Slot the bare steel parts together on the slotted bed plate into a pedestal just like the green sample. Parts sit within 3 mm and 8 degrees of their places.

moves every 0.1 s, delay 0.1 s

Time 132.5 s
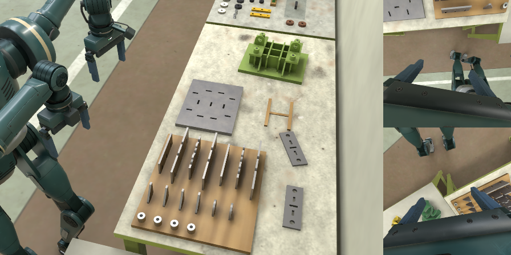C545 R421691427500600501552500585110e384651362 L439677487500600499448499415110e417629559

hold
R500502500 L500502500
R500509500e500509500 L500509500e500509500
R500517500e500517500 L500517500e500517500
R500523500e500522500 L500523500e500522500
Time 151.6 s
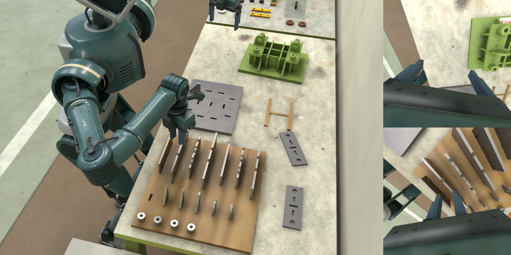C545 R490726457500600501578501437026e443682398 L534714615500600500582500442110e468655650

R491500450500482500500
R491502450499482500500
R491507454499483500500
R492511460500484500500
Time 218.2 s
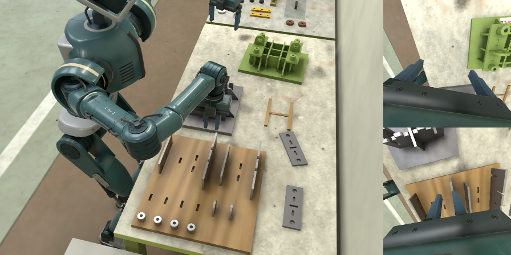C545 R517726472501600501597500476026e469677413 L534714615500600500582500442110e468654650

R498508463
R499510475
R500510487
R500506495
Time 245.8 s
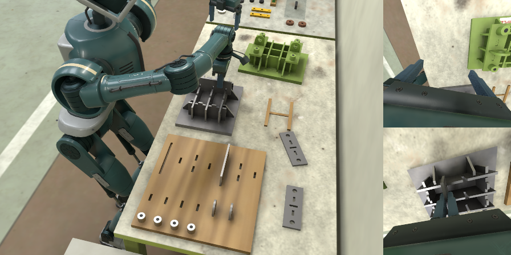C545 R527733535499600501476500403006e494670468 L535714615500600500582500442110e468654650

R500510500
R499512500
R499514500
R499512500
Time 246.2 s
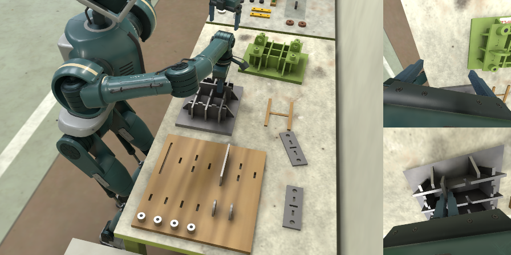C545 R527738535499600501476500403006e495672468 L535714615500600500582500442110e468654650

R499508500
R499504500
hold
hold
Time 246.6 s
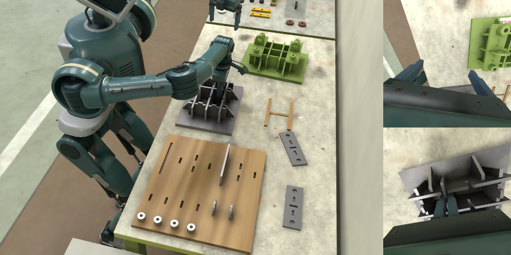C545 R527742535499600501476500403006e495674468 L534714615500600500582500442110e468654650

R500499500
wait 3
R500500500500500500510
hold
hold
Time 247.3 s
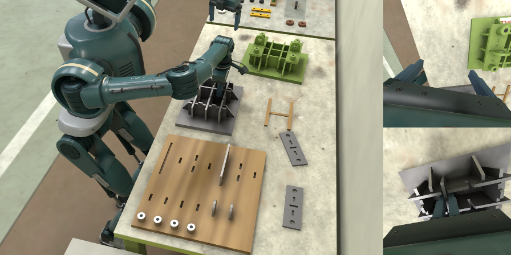C545 R527742535499600500476500403013e495674468 L534714615500600500582500442110e468654650

hold
R500499500500500500506
R500488500
R500473499500499500504
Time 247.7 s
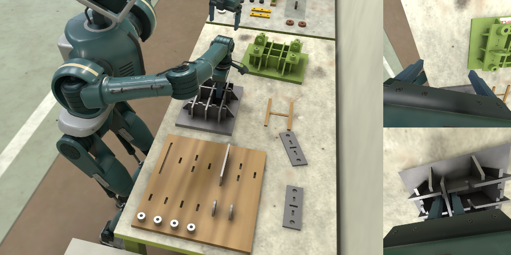C545 R527742535499600500476500403022e495674468 L534714615500600500582500442110e468654650

R500462492500495500500
R500459483500490500500
R500467474500485500500
R501481469500482500500
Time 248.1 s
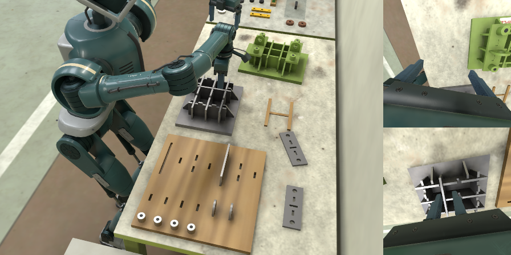C545 R527726530500600501486501401026e493667464 L534714615500600500582500442110e468654650

R501492467500481501500
R501498467500481501500
R501501468500481500500
R501501467500480500500
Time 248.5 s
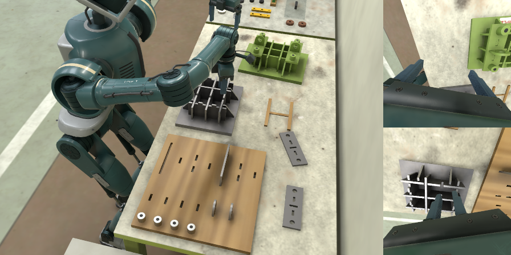C545 R528722516499600501515501401026e491666452 L534714615500600500582500442110e468654650

R501500467500480500500
R501500467500481500500
R501501467500481500500
R501501467499481500500
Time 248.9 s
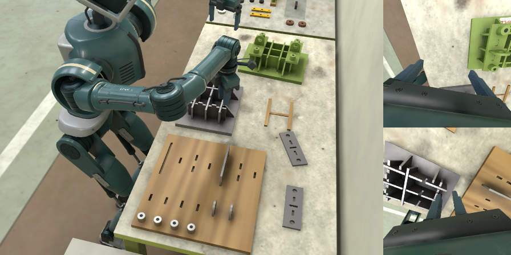C545 R528723502500600501543501410026e487668440 L534714615500600500582500442110e468654650

R501500468499481500500
R501500468500481500500
R501500467500481500500
R501500467500481500500
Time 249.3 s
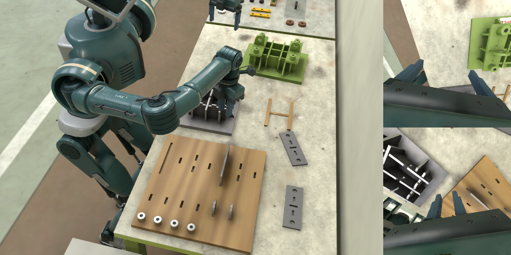C545 R529723487500600501567501426026e482670430 L534714615500600500582500442110e468654650

R501500467500481501500
R501501467500480501500
R501502467500480500500
R501504467500481500500
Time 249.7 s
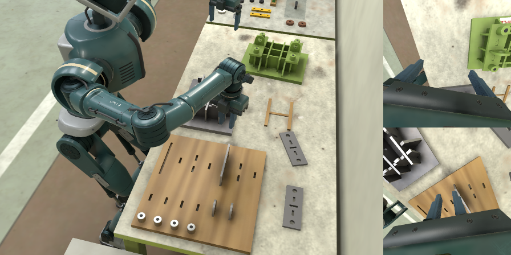C545 R530723473499600501586501449026e476672422 L534714615500600500582500442110e468654650

R501509469499482500500
R501515471499483500500
R501520479500488500500
R500521489500493500500e496507495
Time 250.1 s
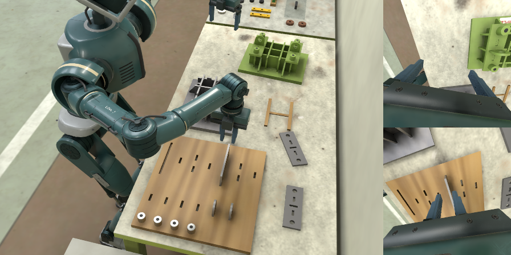C545 R530728460499600500596501473026e471676415 L534714615500600500582500442110e468654650

R500515496e497503497
R500507499
hold
hold
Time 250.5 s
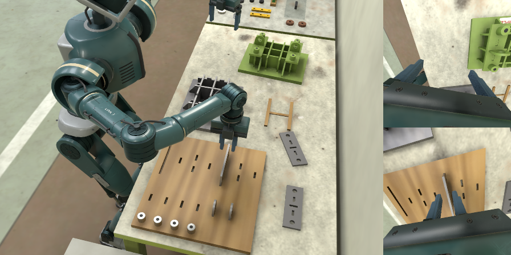C545 R530733458499600500597501476026e469678414 L534714615500600500582500442110e468654650

hold
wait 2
R500508501
R500516501501500499500
R500522500
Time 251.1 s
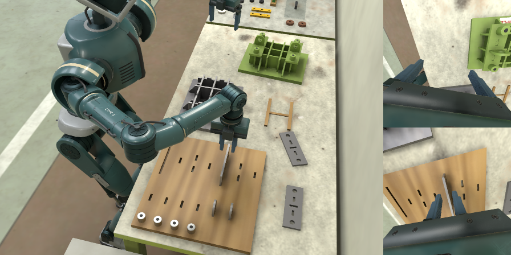C545 R530736458499600500597501476026e470678414 L534714615500600500582500442110e468654650

R500523500
R500519500
R500513500
R500506500
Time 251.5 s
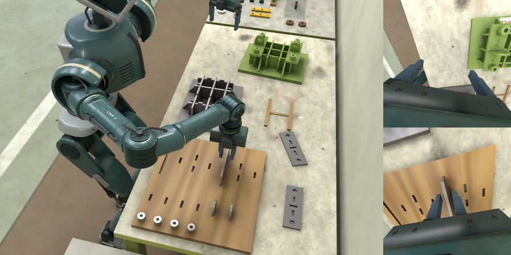C545 R530744458500600501597500476026e470683413 L534714615500600500582500442110e468654650

R500502500
hold
R500500500500500500474
hold
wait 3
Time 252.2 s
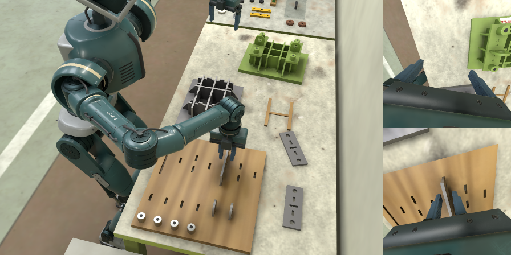C545 R530745459500600501597500476026e470683413 L534714615500600500582500442110e468654650

hold
hold
hold
hold
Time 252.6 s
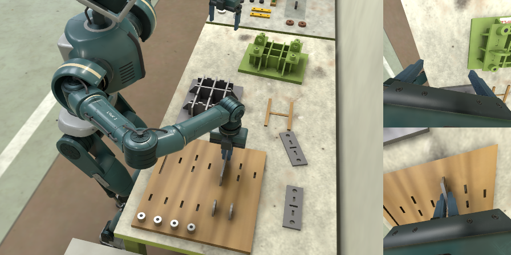C545 R530745459500600501597500476006e470683413 L534714615500600500582500442110e468654650

hold
R500495500
R500487500
R500474501
R500459502499501500500
R500454508499506500500
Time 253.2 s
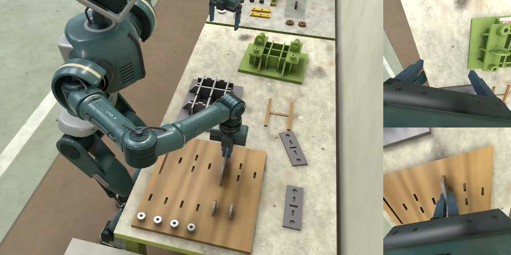C545 R530742458500600501597500476006e469681413 L535714615500600500582500442110e468654650

R499459518500512500500
R498469524500516500500e509483512
R498479526500518500500e509483513
R498487527500519500500
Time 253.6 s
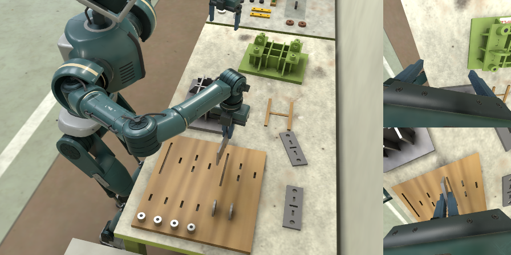C545 R530723465500600501592500461006e471673416 L535714615500600500582500442110e468654650

R497491527500518500500
R497493526500518500500
R498495526500518500500
R498496527500518500500
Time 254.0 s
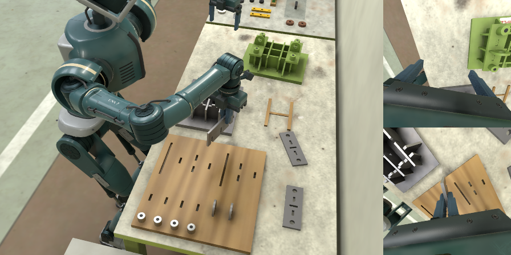C545 R528719477500600501578501437006e476669422 L535714615500600500582500442110e468654650

R498497527500518501500
R498498526500518501500
R498499526500519500500
R497500526500519500500
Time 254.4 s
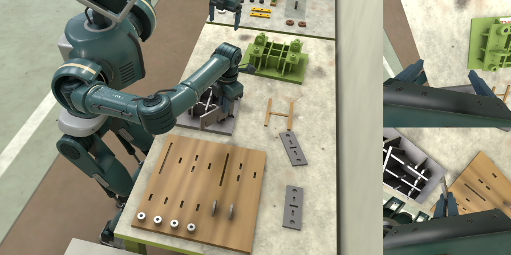C545 R527718488500600501558501418006e480667429 L535714615500600500582500442110e468654650

R497500526500518500500
R498500527500518500500
R498500527500518501500
R498500526500518501500
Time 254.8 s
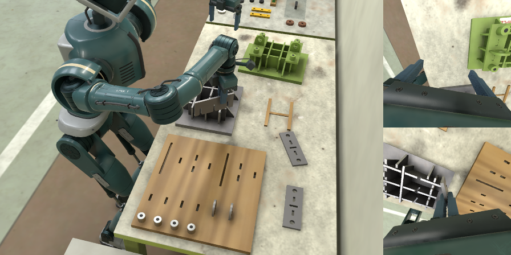C545 R526718500501600501533501405006e484665436 L534714615500600500582500442110e468654650

R498500526500518500500
R497501527500518500500
R497501527500518500500
R498503525500518500500
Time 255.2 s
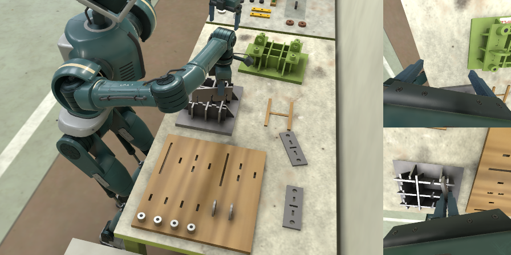C545 R525719511500600501506501400006e488664445 L534714615500600500582500442110e468654650

R498505524500517501500
R498507519500514501500
R498509513500509500500
R499508507500505500500
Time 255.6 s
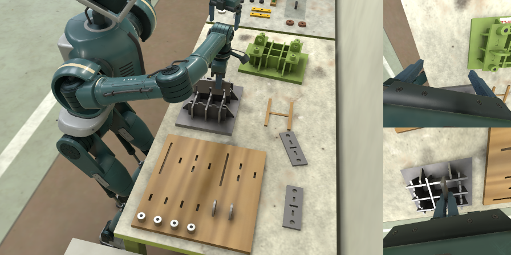C545 R525721521500600501483501401006e490663454 L534714615500600500582500442110e468654650

R499505503
hold
R500500500
hold
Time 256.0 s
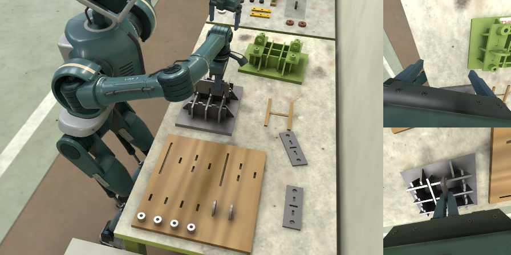C545 R524724523500600501476501403006e491665455 L535714615500600500582500442110e468654650

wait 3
R501503499
R501508499501500500500
R501515499
R500519500
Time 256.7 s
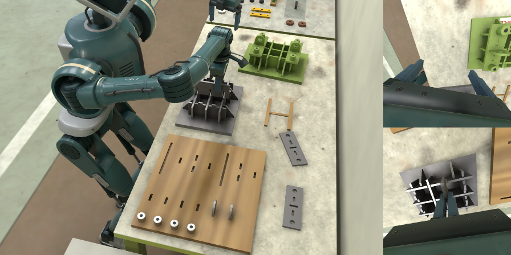C545 R525726523500600501476501403006e491666455 L534714615500600500582500442110e468654650

R500518500
R500515500
R499512500
R499511501
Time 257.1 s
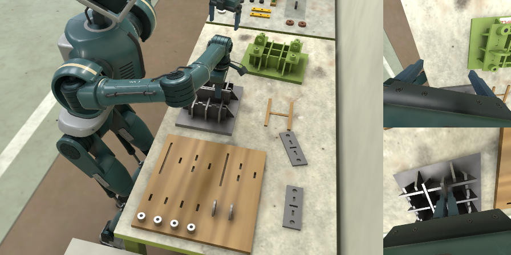C545 R525734523500600502476502403006e492670455 L535714615500600500582500442110e468654650

R500512500
R500514500e501504501
R500512500
R500508500
